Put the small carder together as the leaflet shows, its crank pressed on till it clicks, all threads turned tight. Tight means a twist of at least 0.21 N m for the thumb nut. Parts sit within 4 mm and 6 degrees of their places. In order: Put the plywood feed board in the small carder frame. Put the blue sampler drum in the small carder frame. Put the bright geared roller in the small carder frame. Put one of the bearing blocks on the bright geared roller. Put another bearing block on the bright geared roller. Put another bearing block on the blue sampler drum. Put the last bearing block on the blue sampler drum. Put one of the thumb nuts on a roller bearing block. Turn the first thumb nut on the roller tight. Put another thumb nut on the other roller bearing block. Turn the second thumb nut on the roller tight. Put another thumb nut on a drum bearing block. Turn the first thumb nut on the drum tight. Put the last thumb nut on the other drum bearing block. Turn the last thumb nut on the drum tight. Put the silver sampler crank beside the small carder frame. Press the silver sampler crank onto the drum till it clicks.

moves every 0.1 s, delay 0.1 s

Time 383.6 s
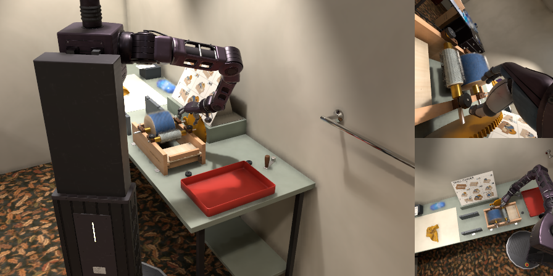C528 R479701675480589540405472516052t513509604i520573606m505574606r492533556l482533550e518613620

R501506498498479482500i500496500m500495500e495493516
R501506498498481483500t500503500i500499500e495494514
R501508498499486487500t500508499i500496499m500498499r500501498l500500499
R500511499499491492500t500502500i500499500r500501500
R500510499500496496500t500498500i500499500m500499500l501500500
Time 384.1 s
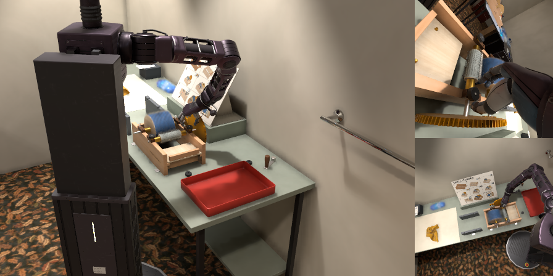C528 R481705674494594534401498487037t513516604i520566605m505566605r492534555l482533550e516611627

R499508499r500500501l500500501e498508500
hold
hold
hold
hold
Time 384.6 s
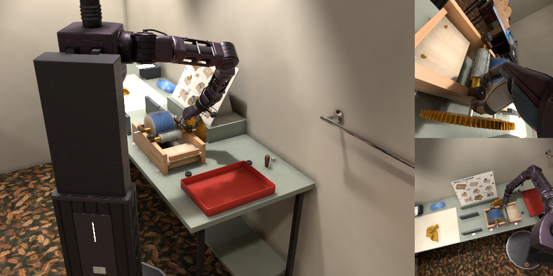C528 R481708674495594534401500484040t513513604i520566605m505566605r492534556l482533550e515613627

Rt500505500i500495500m500495500
hold
Rt500505500i500495500m500495500
Rt500504500i500495500m500494500
Rt500504500i500495500m500495500
Ri500494500m500494500
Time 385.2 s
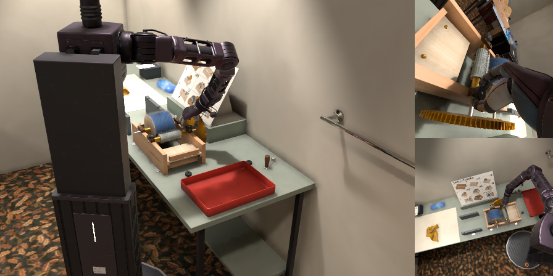C528 R481708674495594534401500484028t513519604i520559605m505558606r492534556l482533550e515613627

Rt500504500i500494500m500494500
Rt500499500i500496500m500497500
Rt500504499i499498499m500498499r500500499l501500499
Rt500510498i499497499m500497498r500500497l501500498
R499500500500512500500
R497500500500532500500t501510498i499495499m500495498l501500498
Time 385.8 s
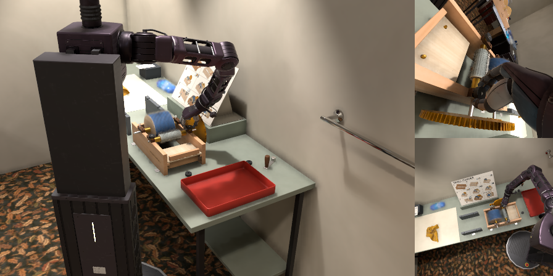C528 R481708674495594534401500485022t513521604i520556606m505555606r492534554l482533549e516613626

R496499500500549500500i499494498r500500498l500500498
R496499501500555500500r500500498
R496499501500556500500t505509498r500500498l500500498
R497499500500556500500
R497499501500557500500t509510498i499496499r500500498l500501498e495524492
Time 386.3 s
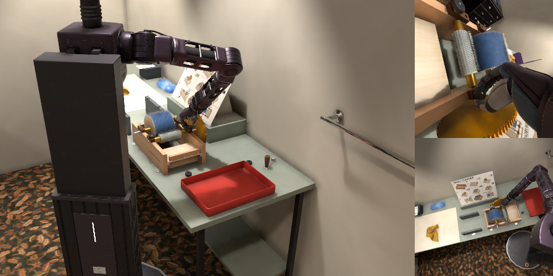C528 R480708674521594526422500563021t508521604i520554605m505554605r492534551l482533546e519619614

R498499502501557499500
R499499502501545499500
R498499500501525499500r500501498l500501498
hold
hold
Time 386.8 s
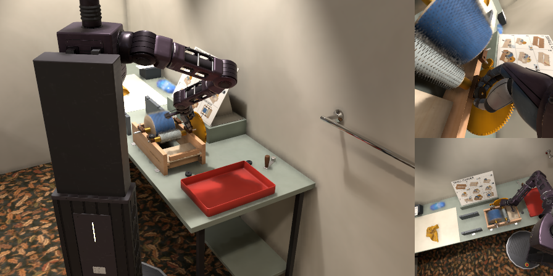C528 R480708674533594506481500598022t512521604i520554605m505556606r492534549l482534544e515627616

R500500500500500500500
Rt506510498m500493498r500501499
hold
Rt504507499i499497500m500495499
Rt501502500i500499500m500498500
Rt500499500i500501500m500501500r500499501
Rt500497500i500503500m500503500
Rt500495500i500505500m500505500
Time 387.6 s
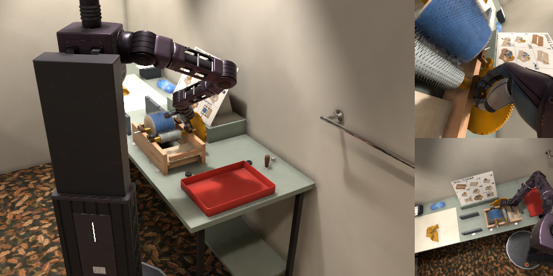C528 R480708674533594506481500598024t511519605i521555605m505557606r492535548l482535543e515627616

Rt501493500i500509500m500508499r500499502l500500501
Rt501496500i499510500r500499505l500498504
Ri499509500m500504499l500499503
Rt501501500i499506500m500501500
Ri500501500r500500502l500500501
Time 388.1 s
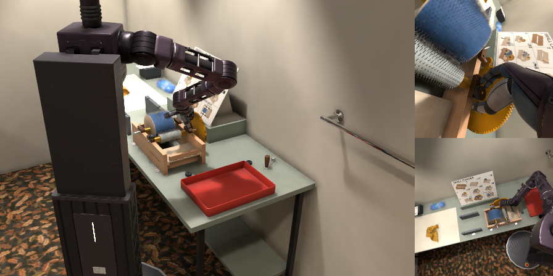C528 R480708674533594506482500598039t512514605i520567605m506565605r492533552l482533546e515627616

R499499499500496500500i500497500r500500502l500500502
R499499499500479500500
R500500498500459500500r500500502l501499503
R501500497500447500500e512475492
R502500496500444500500
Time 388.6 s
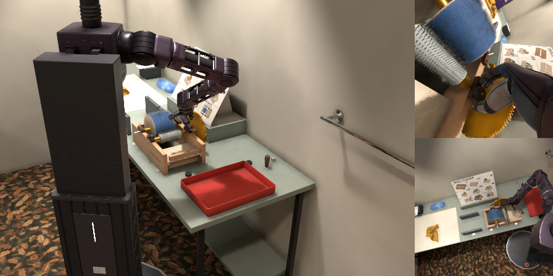C528 R480708674529594518448500585037t513515605i519565605m506564605r492533555l482533549e518621613

R501500498500444500500
R501499499500444501500
R503498500500443501500e491484534
R504499500499447500500e488496530
R503500499499465499500e492502516
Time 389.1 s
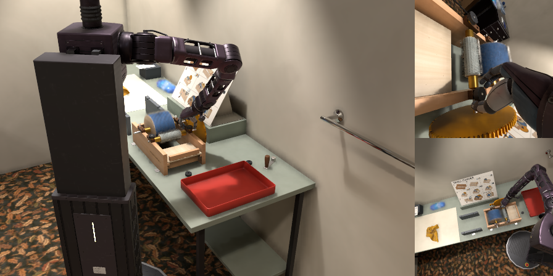C528 R480708674502594535400499507037t513515605i520564605m506564605r492533556l482532550e516613625

R501500499499485499500
hold
hold
hold
Rt500505500i500496500m500495500
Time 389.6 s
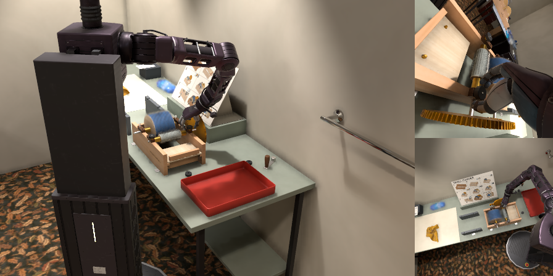C528 R481708674495594534401500485037t513515605i520564605m506564605r492533556l482532550e515613627

hold
Ri500496500m500495500
R499499499t500504500i500496500m500495500
Rt500504500i500496500m500495500
Rt500504500i500496500m500495500
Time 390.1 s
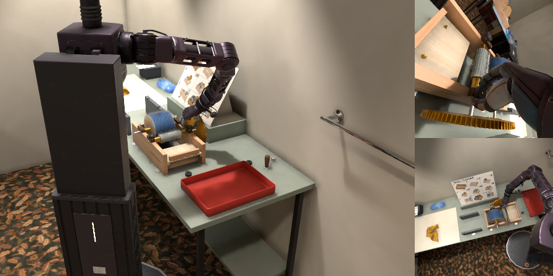C528 R481708674495594534401500485025t513520605i520558605m505557606r492533556l482532550e515613627

Rt500499500i500496500m500499500
Rt500507499i500498500m500496499
Rt502521494i499492498m499490496r500500498l500501499
Rt503533486i498487495m499485493r500500497l500500498
R498500500500511500500t504535484i498484494m499483492
R496500500500532500500t505534484i498483494m499482492r500500497l501500498
R495499499500549500500l501500498
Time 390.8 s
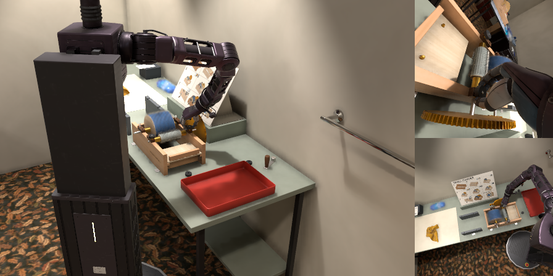C528 R481708674501594534400500503020t510523604i520555605m505555605r492533553l482533548e517613624

R494499500500555500500t508534484r500500498
R495498501500556500500r500500498l500500498
R496498503500557499500t513535483i497487495r500500498l500500498
R497498504501557499500
R498498504501557499500t516535483i498489496m501483492r499501498l500501498e489524507
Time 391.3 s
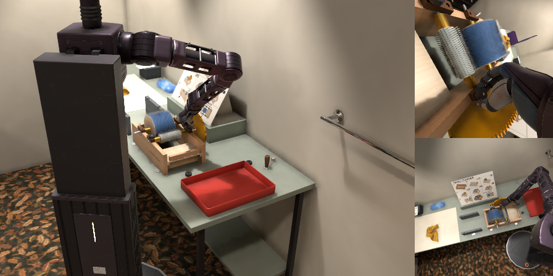C528 R480708674528594518443501582018t504523604i520551603m503555605r492533550l483533545e518621614

R499498503501546499500
R500498502501526499500t519536483
hold
R500498500500502499500t522536482i496490497m501481491r500501499l500501499
Ri495486495m501483492
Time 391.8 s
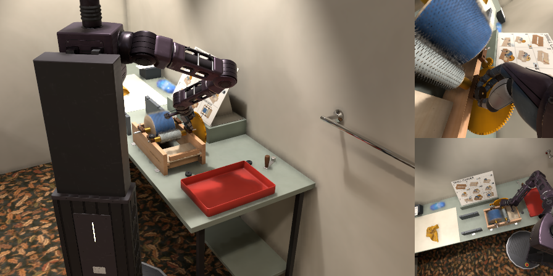C528 R480708674533594507481500598017t505524604i522553604m505554605r491534548l482534544e515626617

hold
Rt514527489i497487495m498487494
Rt505510498i500495499m499496499
Rt500499500i501501500m500501500
Rt500497500i501503500m500503500
Rt501496500i501505500m500505500
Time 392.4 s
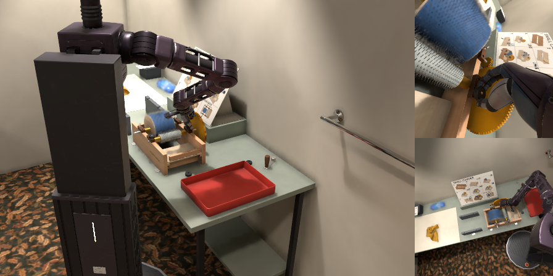C528 R480708674533594507481500598021t505522604i521555605m507556605r492535548l482535543e515626617

Rt505490499i500512500m500511499r500500503l500500502
Rt508490500i499508501m499511500r500499503l500499503
Rt506494500i498504500m499505500r500499506l501498505
R499500500500497500500t503500500m499500500
R500500499500479500500t501502500i499499500m499497500l500500503
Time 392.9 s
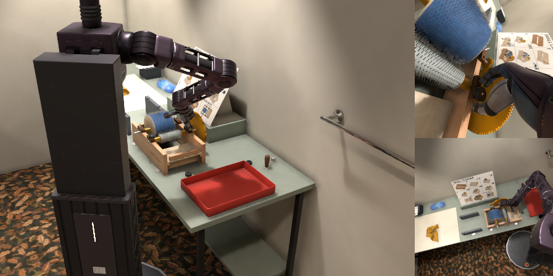C528 R480708674533594506481500598041t512512604i520565605m506566605r492534552l482533547e515626617

R501500498500459500500r500500502l500500501
R502500496500446500500r500500502l500500502
R502500496500443500500t500501500
R502499498500444500500
R502499499500444501500e497478526
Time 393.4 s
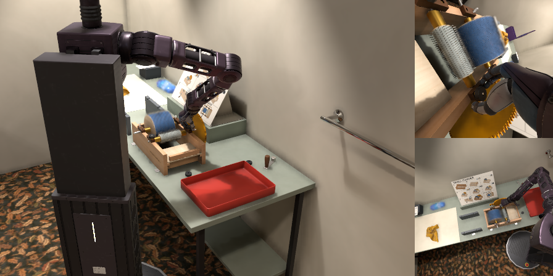C528 R480708673521594527420501559038t512514604i520564605m505564605r492534555l482533550e519616616

R502499500500444501500
R504500498499446500500t500500501
R503499499499465500500
R501499499499484499500
hold
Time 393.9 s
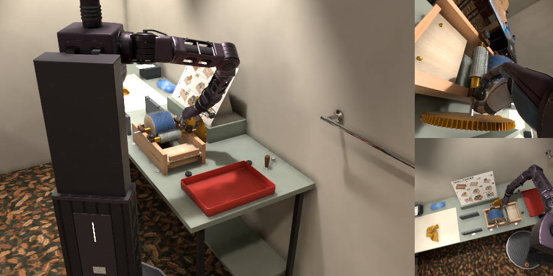C528 R481708674495594534401500486038t512514605i520564605m505564605r492534556l482533550e515613626

hold
R499500499
hold
Rt500506500i500495500m500495500
hold
Rt500506500i500495500m500495500
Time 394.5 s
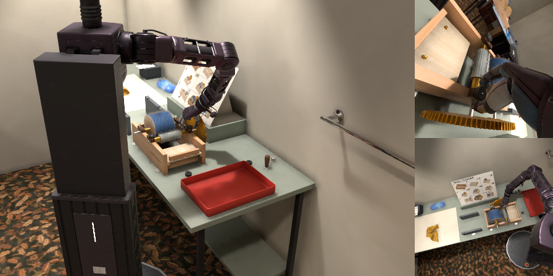C528 R481708674495594533401500485033t512516605i520562605m505562605r492534556l482533550e515613627

Rt500506500i500495500m500495500
Rt500506500i500495500m500495500
Rt500501499i500495500m500495500
Rt500503499i500499500m500499500
Rt502516495i499494498m500494497r500500499l500500499
Rt503529489i498488495m500488494r500500497l500500498
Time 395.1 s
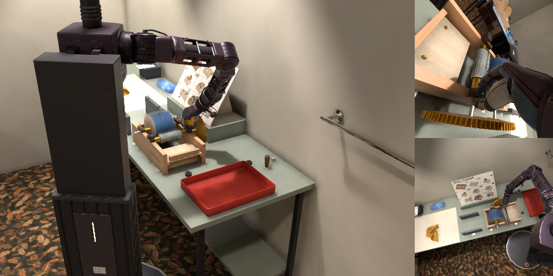C528 R481708674495594534401500485023t512521605i520556605m505556605r492534555l482533550e515613627

Rt504536483i498483493m499484492
R498499500500504500500t504535484i498484494l501500498
R497499500500522500500r500500498l501501498
R495499500500541500500r500500498
R495499501501553500500t507534484r500500498l500500498
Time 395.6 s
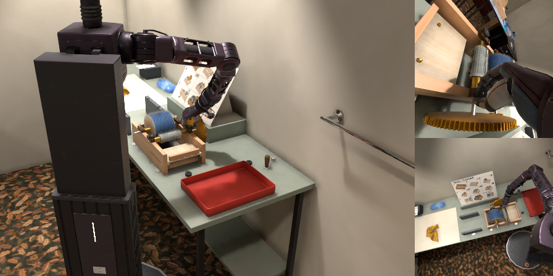C528 R481708673504594533401500512019t508523604i521554604m504555604r492534552l483534547e517613623

R495499502501556500500
R495498501500557500500t513534484m501486494r500500498l500500498e503519476
R496497502500556500500t517534484r500500498e497521489
R497497504501557499500e492523502
R499498504501554499500t521535484i497491497m499483493r500501498l500501498e488523511
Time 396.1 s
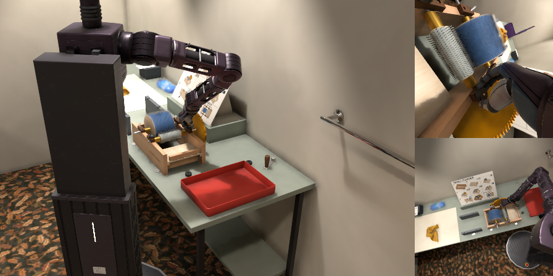C528 R480708674529594516452500588016t501524603i521552604m505554604r492534549l482534544e517622615

R497498501500536499500t522534484i496488496m499485494
Rt525533483i496487495m499485493
R494499497500503499500t515529486i497486495m500489494r500501499
Rt514531485i497483494m499487494
hold
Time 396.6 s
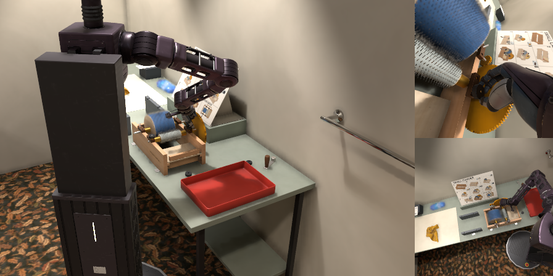C528 R482708675534594506482500598009t502530601i521554605m505549603r492535547l482535543e515626618

Rt513526489i497484495m500490496r499501500
Rt510499502i499495498m501501499r499500503l501499503
Rt508480507i500507501m501512502r500499506l501498506
Rt507473507i500511501m500515502r500499505
Rt509468507i500512501m501515502
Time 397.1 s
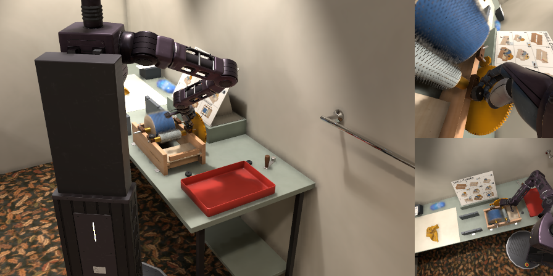C528 R481707675534594507482500598011t501534600i520557605m505557605r492534552l483533548e515626618

Rt513471504i500507500m501507500r500500502l500500502
Rt514476503
Rt511488501r500500502
Rt502503500l500500501
Rt498509500
